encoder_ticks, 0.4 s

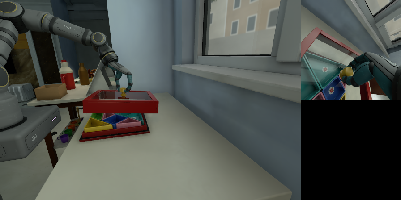R joints -87 40 -79 111 13 40 38, 476 84 954, -11 -10 -99, 85 -52 -4, 22, tips 13 21 104, 18 57 105, 3 54 105. Torso joints 526. Base. Camera 482 -536 1089, 16 94 -29, 98 -18 -5
1064,2498,1154,3310,2191,2504,2484,22,13,21,104,18,57,105,3,54,105,526,0,0,2048

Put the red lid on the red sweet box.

993,2531,1147,3310,2195,2547,2542,8,13,40,98,17,43,100,3,48,102,526,0,0,2048
